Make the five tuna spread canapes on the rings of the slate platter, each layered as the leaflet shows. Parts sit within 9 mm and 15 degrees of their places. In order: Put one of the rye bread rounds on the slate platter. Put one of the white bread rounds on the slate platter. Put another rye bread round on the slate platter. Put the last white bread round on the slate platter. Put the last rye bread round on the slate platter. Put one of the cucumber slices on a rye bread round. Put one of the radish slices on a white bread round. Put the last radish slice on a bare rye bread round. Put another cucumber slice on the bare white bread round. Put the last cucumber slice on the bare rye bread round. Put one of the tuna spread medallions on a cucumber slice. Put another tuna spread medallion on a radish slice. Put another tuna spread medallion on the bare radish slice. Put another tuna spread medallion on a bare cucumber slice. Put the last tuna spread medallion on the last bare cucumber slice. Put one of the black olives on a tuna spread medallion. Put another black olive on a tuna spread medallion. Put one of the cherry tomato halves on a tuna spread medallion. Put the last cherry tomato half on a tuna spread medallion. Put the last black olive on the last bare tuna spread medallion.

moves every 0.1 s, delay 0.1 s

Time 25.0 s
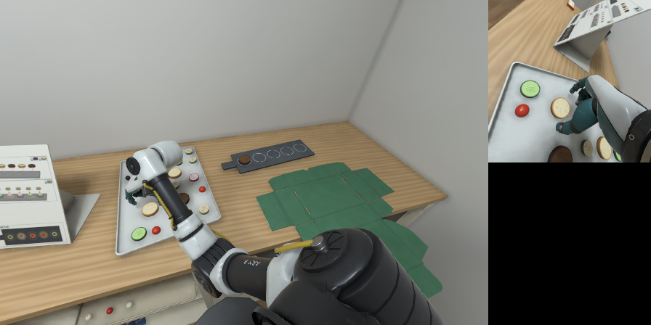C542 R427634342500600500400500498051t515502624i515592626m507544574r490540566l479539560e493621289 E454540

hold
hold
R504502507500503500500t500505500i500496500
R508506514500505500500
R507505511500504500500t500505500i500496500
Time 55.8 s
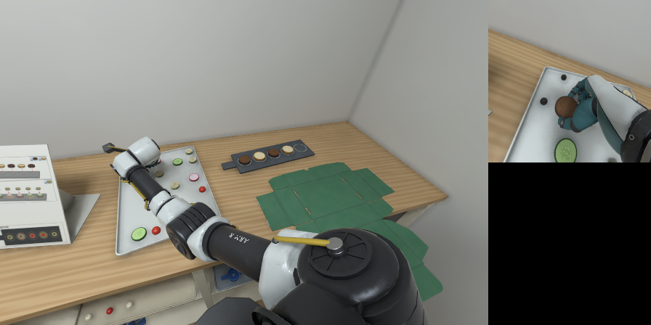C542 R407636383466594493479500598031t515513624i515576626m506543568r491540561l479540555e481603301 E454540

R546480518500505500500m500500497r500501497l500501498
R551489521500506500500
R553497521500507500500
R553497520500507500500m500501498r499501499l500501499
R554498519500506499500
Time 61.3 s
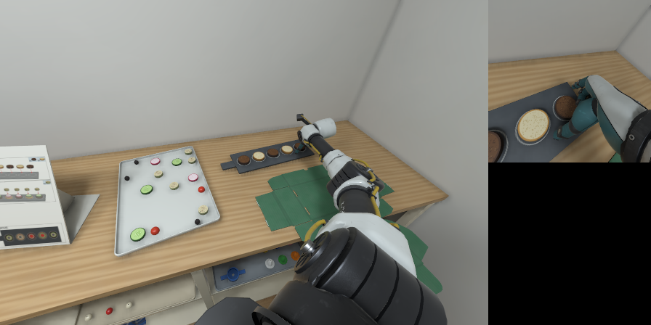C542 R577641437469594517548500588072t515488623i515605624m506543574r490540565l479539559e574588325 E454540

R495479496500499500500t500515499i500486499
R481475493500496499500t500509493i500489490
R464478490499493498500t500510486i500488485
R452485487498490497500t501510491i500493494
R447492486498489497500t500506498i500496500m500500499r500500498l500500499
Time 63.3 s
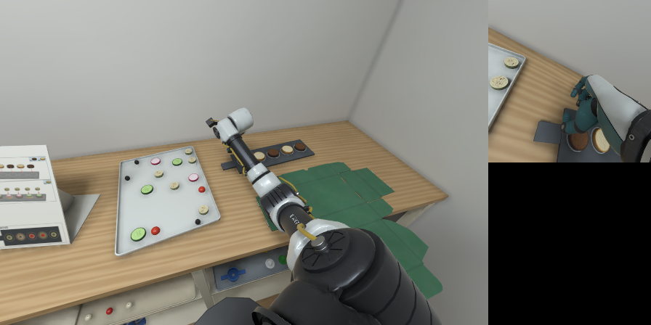C542 R483631415488599498480500598021t516522607i517572607m506544569r490540561l479540555e526609323 E454540

R446498487501488496500t500494500m500500505l500500502
R446498487502488496500r500500502l500500502
R446498488502489497500
R447498487502489497500r500499501
R447499487502489497500
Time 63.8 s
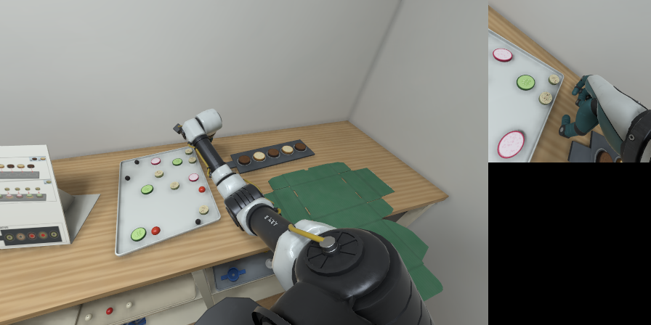C542 R458631409494600498462500592031t516515607i516578607m506544574r490541566l479539559e507606320 E454540

R450505488502489497500
R456511489502490497500
R472515492501494498500
R485514495501497500500
R495509498
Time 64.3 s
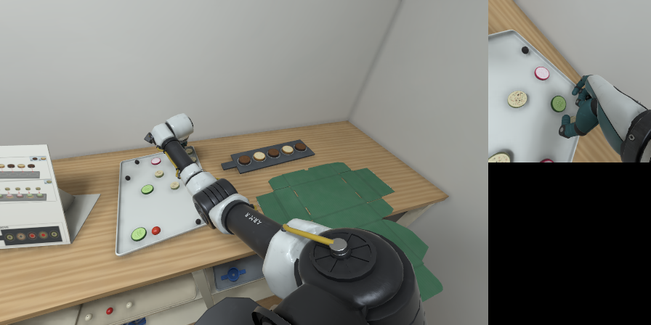C542 R435637404500600500446501584031t516515607i516578607m506544574r490540566l479539559e490597316 E454540

hold
R500498498500500500500
hold
R500500498
R499506501
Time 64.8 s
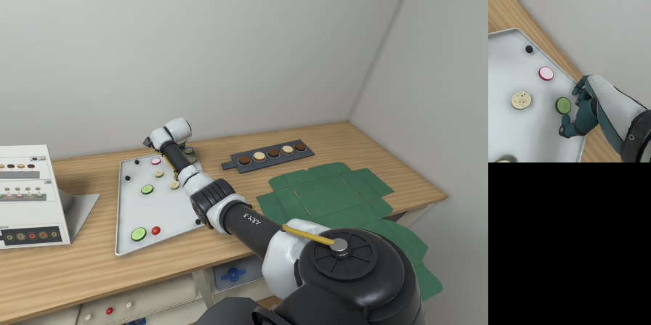C542 R434638403500600500445500584031t516515607i516578607m506544574r490540566l479539559e490597316 E454540

R498513502
R499515502
R500516499
R500511498
R500507498
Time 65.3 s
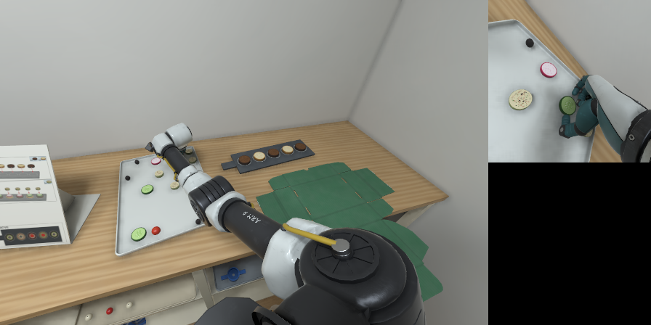C542 R433646404500600500445500584031t516515607i516578607m506544574r490540566l479539559e489596316 E454540

hold
R501500498
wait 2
Rt501505499i501495500
hold
R501499499
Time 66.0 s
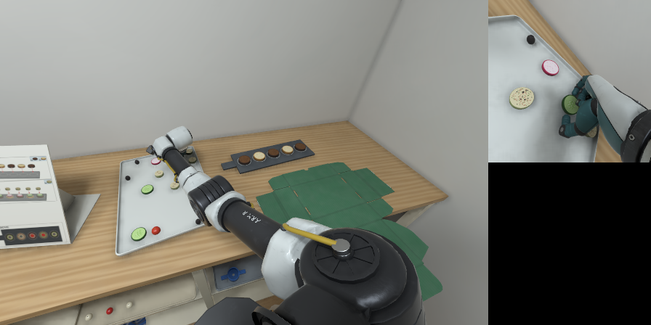C542 R433647405500600500445500584027t516518607i516576607m506544574r490540566l479539559e489595317 E454540

Rt499500500i499500500
Rt499501500i500498500m500500499r500500499
Rt500504499i501495499m500500497r500500497l500500498
Rt501506499i501494499l501500497
Rm500500497r500500497
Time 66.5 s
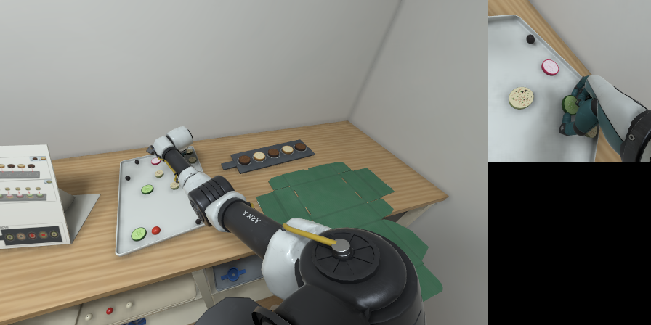C542 R433648405500600500445500584025t516519606i517574607m506544573r490540565l478539559e489595317 E454540

Rt501506499i501494499m500500497r500500497l501501498
Rm500500497r500500497l501500498
Rm500500497r500500497l500500498
Rt500506499i500494499m500500497r500500497l500500498
R500496498
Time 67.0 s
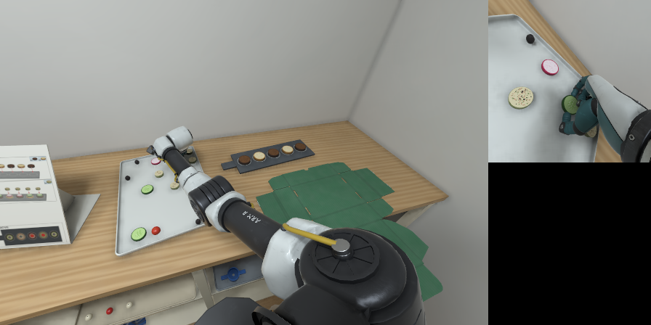C542 R433648405500600500445500584023t517520606i517573607m506544568r490540560l479540555e489595317 E454540

R501487498m500500497r500501498l500501498
R505478498
R521472499500499500500
R538473500500497500500m500501498r499501498l500501499
R551481502500496500500
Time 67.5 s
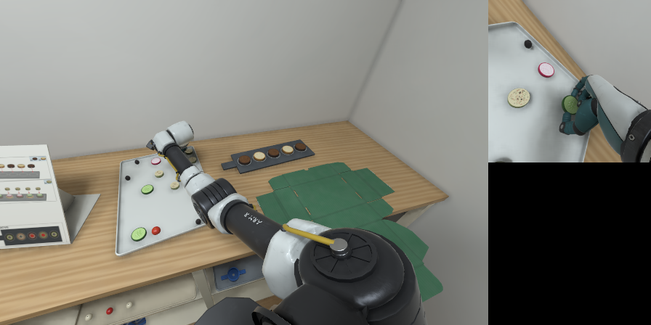C542 R439639405500600500444500583023t517521607i517573608m506544564r491541558l479541552e496601317 E454540

R557490502500496500500
R559496501500496500500r500502499l500500499
R558497501500496500500
R558498501499496500500
R559498502499496500500
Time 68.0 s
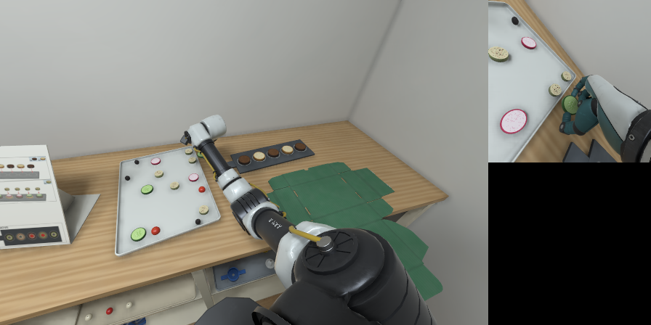C542 R464636406500600501439499579023t517521607i517573608m506545563r490543556l478542551e516610320 E454540

R559498502500496500500
R558498502500496500500
R557499501500496500500
R553501501500497500500
R541506500499498500500
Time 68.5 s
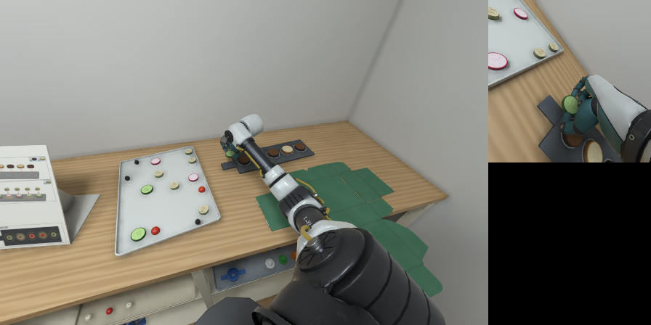C542 R495636408500600501434499575023t517521607i517573608m506545563r490543556l478541551e550608323 E454540

R528510500499498500500
R513511500
R504509499
R500505498
R500501499
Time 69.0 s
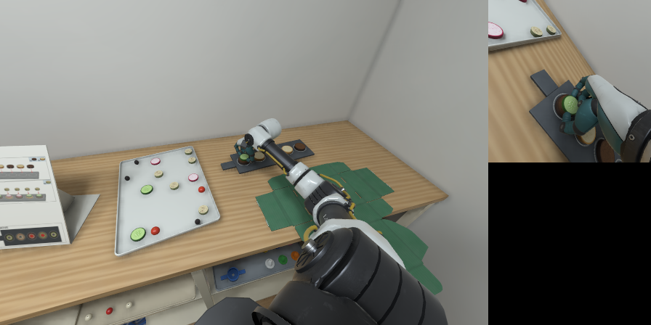C542 R507642409500600500431500573023t517521607i517573608m506545563r490543556l478541551e563603322 E454540

hold
hold
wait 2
R500498499
R501498500
hold
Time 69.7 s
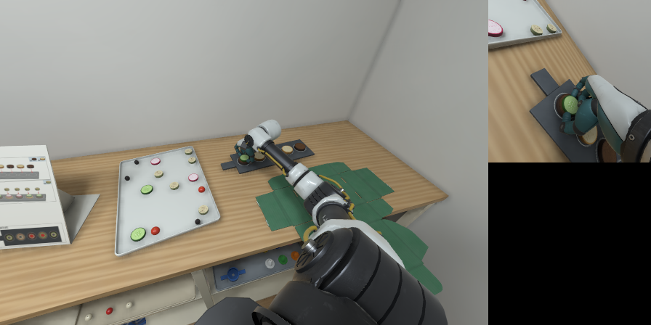C542 R507642409500600500431500573023t517521607i517573608m506545563r490543556l478541551e562603322 E454540

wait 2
R500499499t500503499i500497499
Rt500499500i500501500
Rt500497500i500502500
R499497498t498496501i499504500
R498490497t498496501i499504500
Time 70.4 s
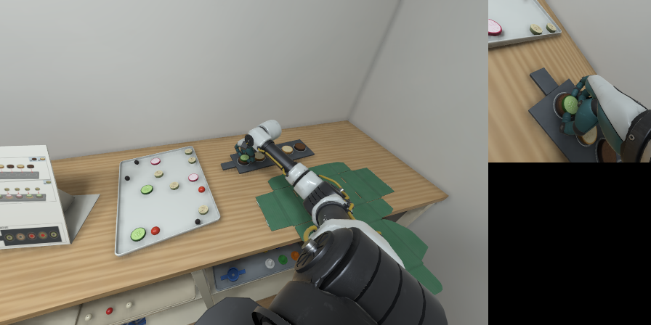C542 R508642409500600500431500573026t517519607i516574607m506545563r490543556l478541551e562603322 E454540

R494482496t500497500m500500501
R481478489501499500500i500502500m500499505r500499502l500499501
R466480481500497500500m500500506r500498506l501498505
R456488475500496500500m500500506r500498505l500499504
R453495474500496500500m500500506r500498504l501499506
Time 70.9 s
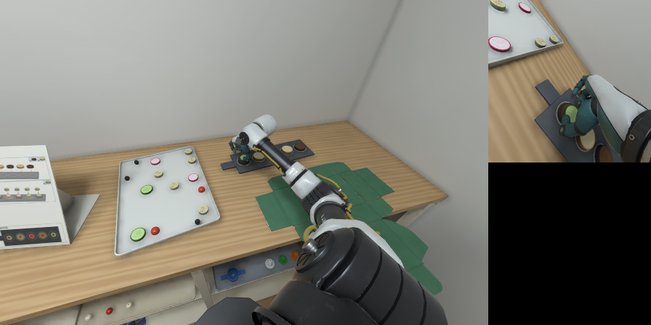C542 R500635405500600500430500572031t516515607i516578608m506544567r490542558l478540552e559604322 E454540

R452498474500496500500m500499505r500498503
R452498474500496500500r500499503l501499504
R451498473500496500500l500500502
R452498473500496500500m500500501r500500502
R454500474500497500500r500500502
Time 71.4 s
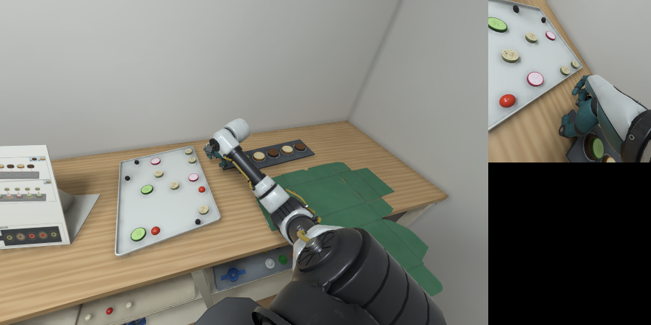C542 R475634392500600500425500566031t516515607i516579608m506543574r490539564l479539559e538616317 E454540

R458503476500497500500
R469508482r500501501
R482510489500498500500
R492507494
hold
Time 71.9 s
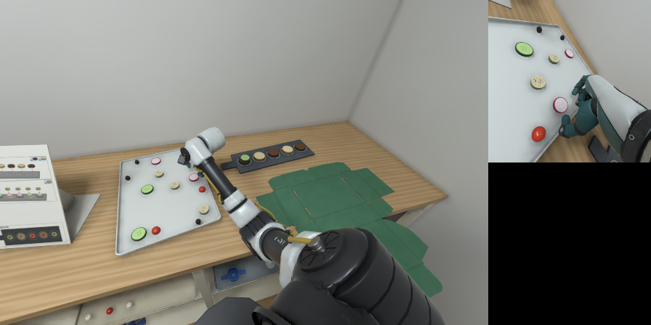C542 R457638381500600500422500562031t516515607i516579608m506543574r490540566l478539559e519622308 E454540

hold
hold
R499506500
R498514501
R498517501
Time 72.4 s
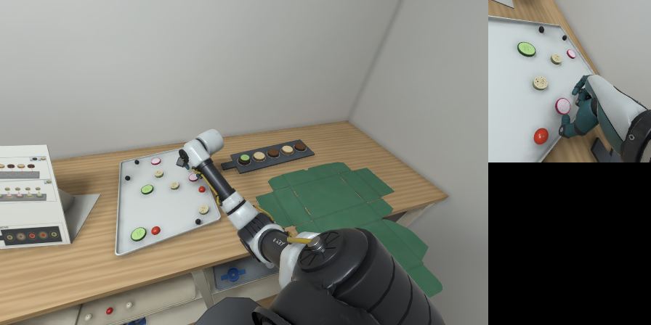C542 R457640381500600500422500562031t516515607i516579608m506543574r490540566l478539559e519622308 E454540

R499515500
R499512499
R500508499
R500503498
Rt499500500
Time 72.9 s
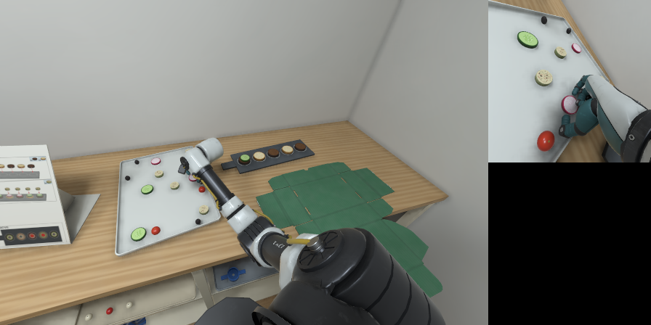C542 R456647382500600500422500562031t516515607i516579608m506543574r490540566l478539559e519623306 E454540

hold
hold
Rt500505499i500495500
R500500499t501505499
Ri501495500
Rt501504500i501495500
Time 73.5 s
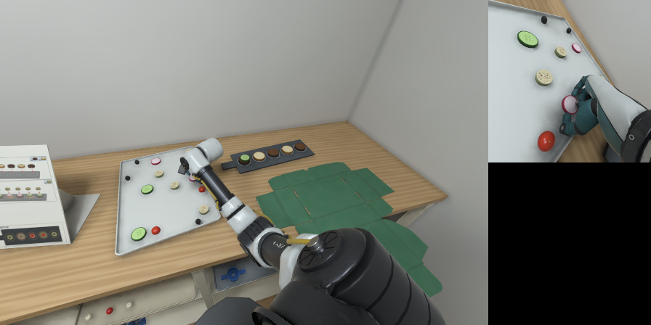C542 R456648382500600500422500562024t516520606i516574607m506543574r490540566l478539559e519623306 E454540

R501499498t500500501i500500501
Rt499500500i500498500m500500499
Rt500503499i500496499m500500497r500500497l501500498
Rt500505498i500494498
Rm500500497r500500497l501500497
R500497499t501506499i501494499m500500497r500500497
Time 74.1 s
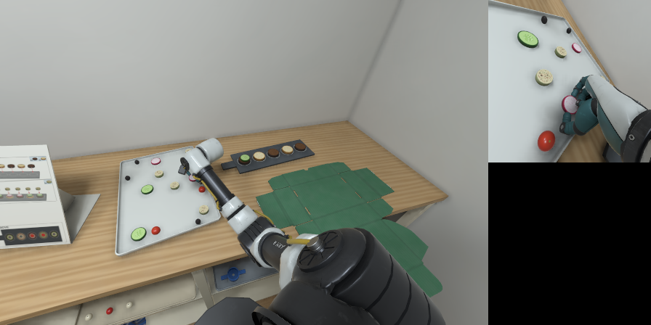C542 R456648382500600500422500562022t516521606i517572607m506543571r490540563l479539557e519623306 E454540

R500489499t501506499m500500497r500500497l501500498
R503480500i501494499m500500497r500500497l500500498
R513471505t501507499m500500497r500500497l500500498
R525468511
R537474517i501494498m500500497r500501497l500501498
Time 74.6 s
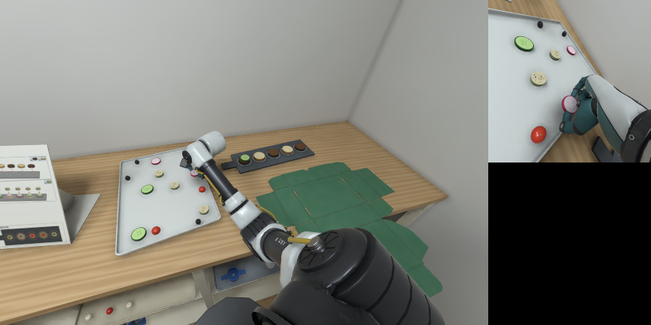C542 R461638385500600500422500562021t517522606i517572607m506544567r490540559l479539554e524620311 E454540

R544484520500499500500
R548492522
R548495522t500506498m500501498r499501499l500501498
R549497522
R548498521500499500500
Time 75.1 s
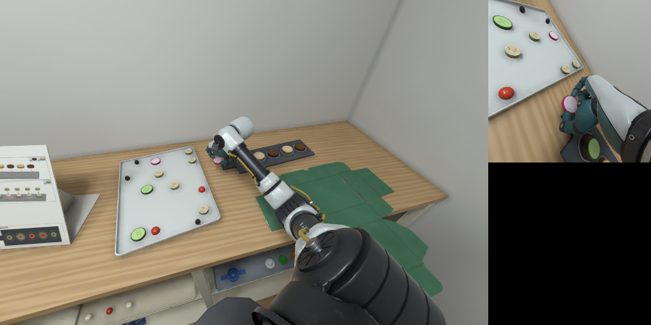C542 R483634395500600500421500562021t517522606i517572607m506544564r490541557l478541552e543613319 E454540

R549498522m500501499r500502499
R548498522
R548498522
R548499521500499500500
R546501521
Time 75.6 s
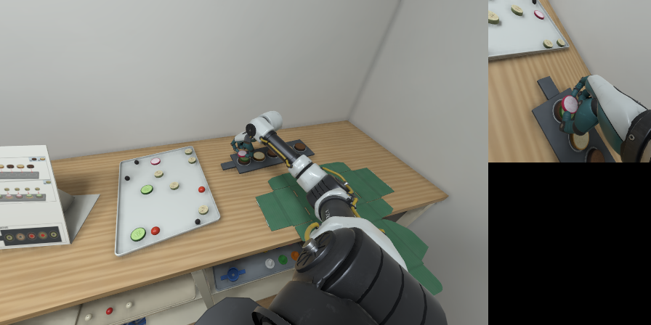C542 R510634409500600500420500560022t517522606i517572607m506545562r490543556l478541551e566596325 E454540

R542506518
R531511513501500500500
R519515507
R509514503
R502510500
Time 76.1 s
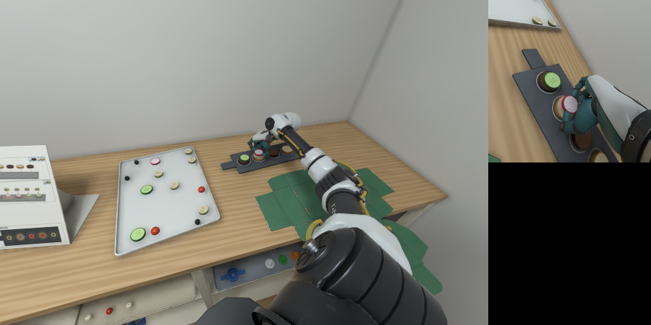C542 R524641416500600500420500560021t517522606i517572607m506545562r490543556l478541551e567593326 E454540

hold
hold
R500498498
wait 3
Rt500503499i500497499
R500499499t500499500i500499500
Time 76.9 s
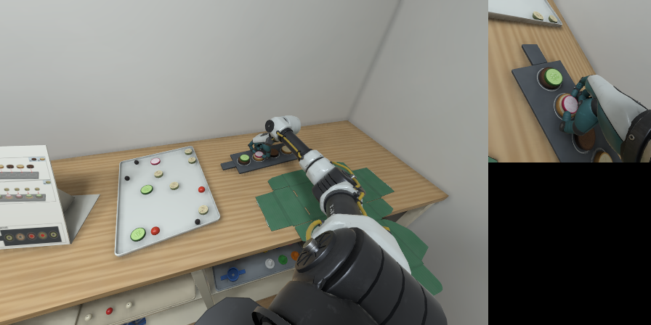C542 R524642416500600500420500560021t517522606i517572607m506545562r490543556l478541551e566594326 E454540

Rt500498500i500502500
R500497498t499496500i500504500
R498489498t497494501i499506500m500499503r500499502l500499501
R492480499t499495501i499506500m500499506r500497503l500498505
R476478501i500503500r500499505
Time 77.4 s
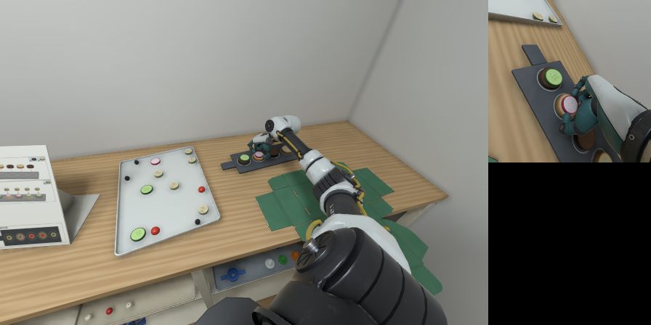C542 R524640416500600500420500560029t515517607i516577607m506545564r490542557l478541551e566593326 E454540

R459482503i500501500m500500506r500499503
R448489504500501500500m500500506r500500502l501500502
R443495505m500499505r500501504l501500502
R442498505500501499500t500501500r500500504
R444498505500501499500r500500503l500500502
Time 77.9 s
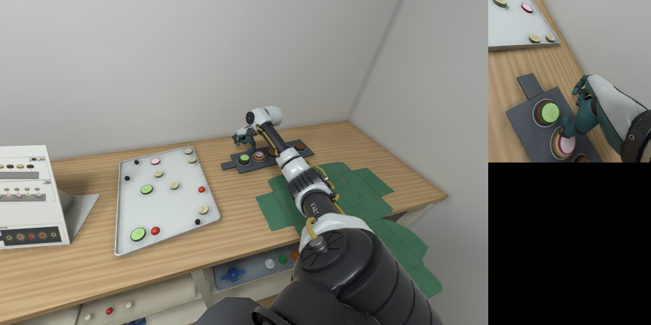C542 R501635419500600500421500561032t516515607i516579607m506544573r490541563l479539557e541599330 E454540

R446499504500501500500m500500501l500500502
R450501503501501500500r500499501
R462505502501501500500r500499501
R477508501r500499501
R490505500
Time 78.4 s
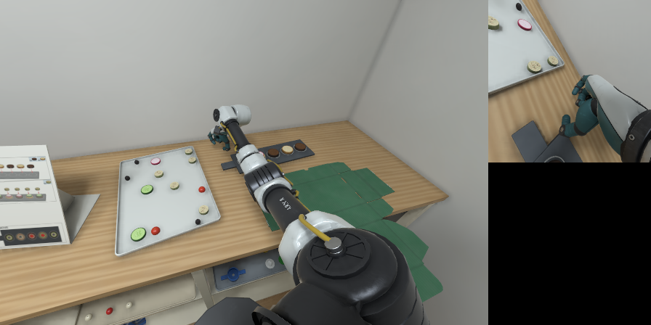C542 R477636421500600500422500562031t516516607i516579607m506543574r490540565l478539559e520595331 E454540

hold
R501498498
hold
B501501501
B505507506
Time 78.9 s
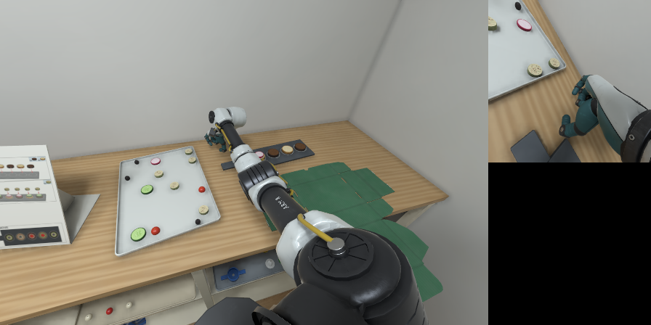C542 R475638421500600500422500562031t516516607i516579607m506543574r490540566l478539559e517594331 E454540

B513519515
B522531525
B528540533
B531545537
B530543535
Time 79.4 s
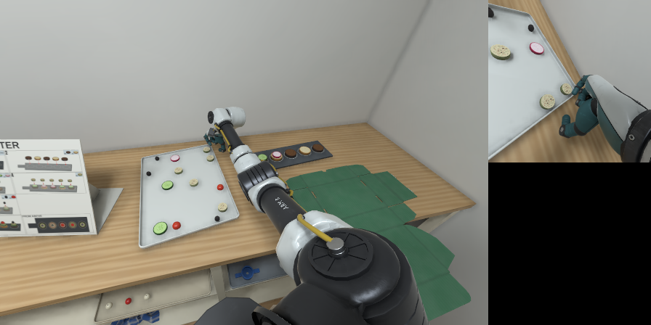C542 R473638421500600500422500562031t516516607i516579607m506543574r490540566l478539559e511595330 E454540

B526537530
B518526521
B509513511
hold
hold
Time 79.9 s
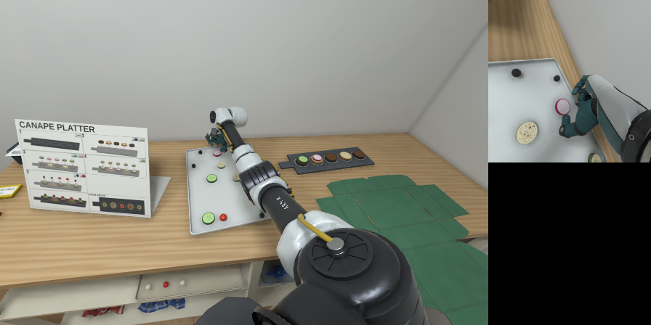C542 R477638421500600500422500562031t516516607i516579607m506543574r490540566l478539559e521595332 E454540

hold
hold
hold
hold
hold
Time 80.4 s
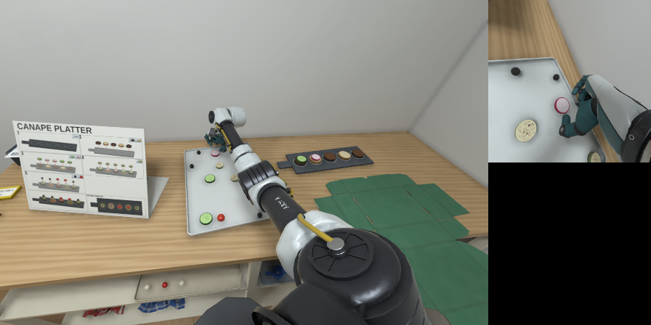C542 R474638421500600500422500562031t516516607i516579607m506543574r490540566l478539559e517594331 E454540

hold
hold
hold
R498506499
R496514500
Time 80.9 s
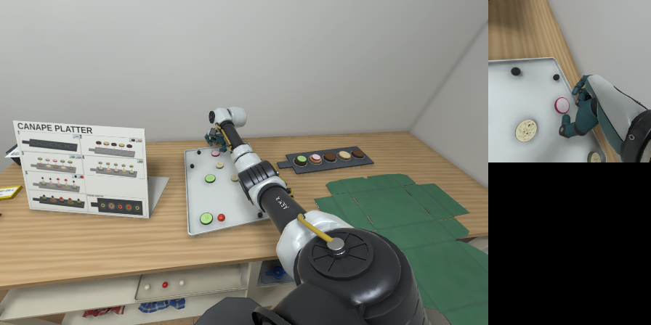C542 R475638421500600500422500562031t516516607i516579607m506543574r490540566l478539559e517594331 E454540

R496517499
R498515499
R500512498
R501508498
R501503498
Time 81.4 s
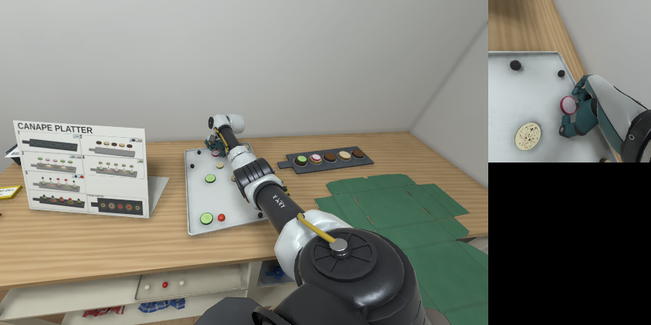C542 R474647422500600500422500562030t516516607i516579607m506543574r490540566l478539559e514592331 E454540

hold
Rt500499500
hold
Rt500505499i500495500
hold
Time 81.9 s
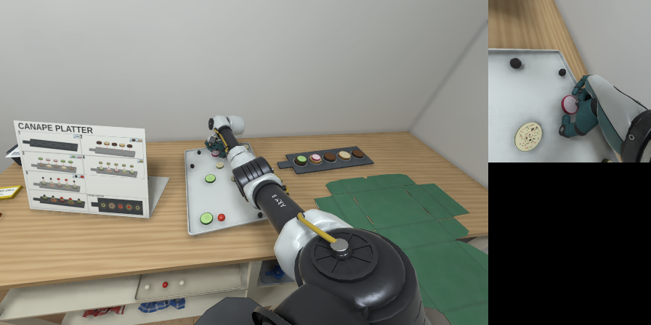C542 R473647422500600500422500562030t516516607i516578607m506543574r490540566l478539559e513592332 E454540

R500499498i500495500
R500498497t501503500i501495500
Rt500498500i500500501
Rt500501500i500498500m500500499r500500499
Rt500504499i500496499m500500497r500500497l501500497
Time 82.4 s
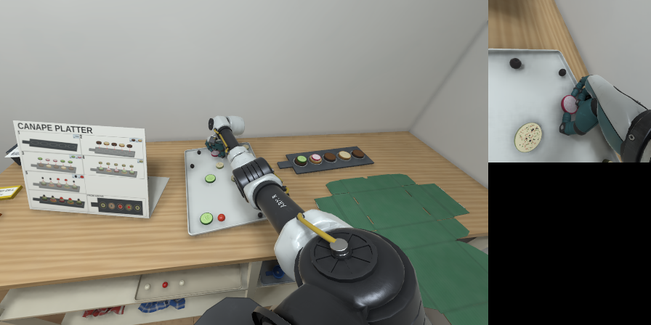C542 R473647422500600500422500562024t516519606i517573607m506543574r490540566l478539559e514592331 E454540

Rt501506499
R501497498i501496499m500500497r500500497
R501489498t501506499i501494499m500500497r500500497l501500498
R503479498500501500500t500506499m500500497l501500498
R515470500500506500500i501493499m500500497r500500497l500500498
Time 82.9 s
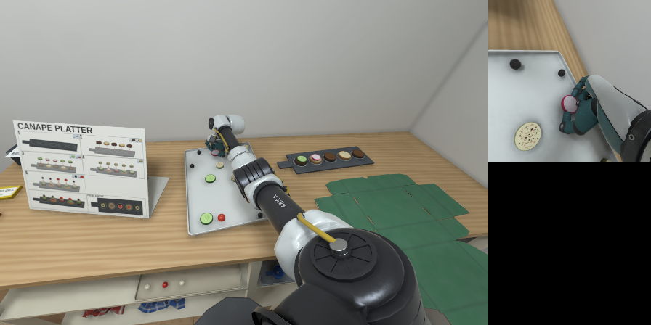C542 R474644422500600500422500563021t517522606i517572607m506544569r490540561l479539555e515593331 E454540

R529468501500511500500i501493498m500500497r500500497l500500498
R539473502500516500500t500506498m500500497l500500498
R544483503500518500500
R545492503500518500500m500500497r500501498l500501498
R545496502500518500500
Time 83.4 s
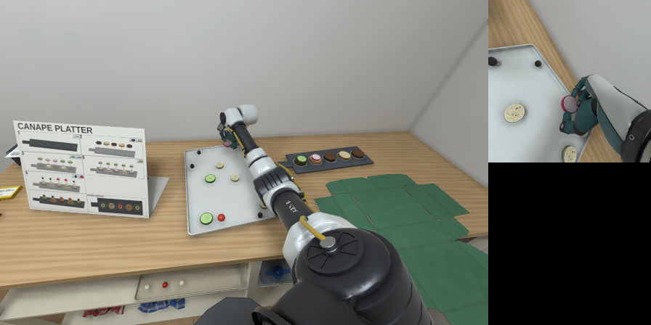C542 R491634424500600500439500580021t516522606i517571607m506544566r491540558l479539553e528599331 E454540

R546497501500519500500
R546497501500519500500m500501499r499502499l500501499
R546498501500519500500
R546498500500518500500
R545498499500518500500
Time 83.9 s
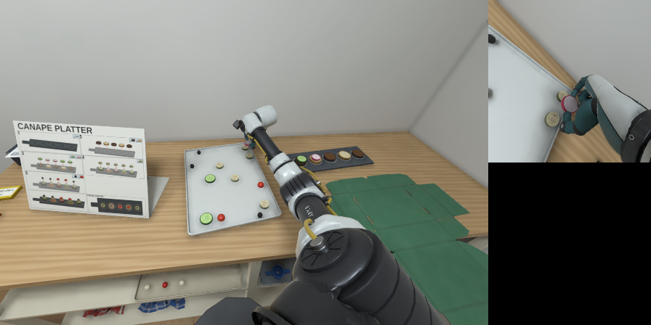C542 R517633426500600500473500596021t516522606i517571607m506545563r490542556l478541551e550601328 E454540

R545498499500518500500
R546498498500519500500
R545498498500519500500
R545498497500519500500
R545498496499518499500
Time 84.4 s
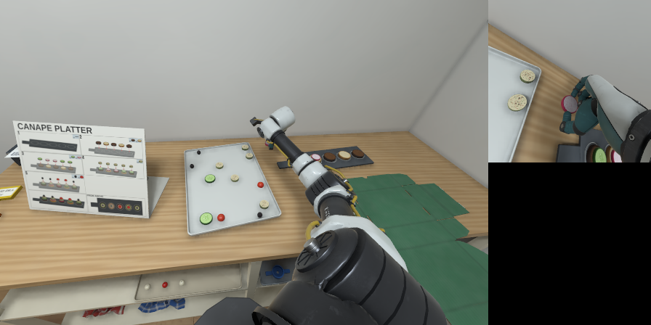C542 R541634427499600500507500600021t516522606i517571607m506545563r490542556l478541551e566596325 E454540

R545498495499518499500
R546498495500519500500
R546498495501519500500
R545497494500518500500
R544498493500518500500
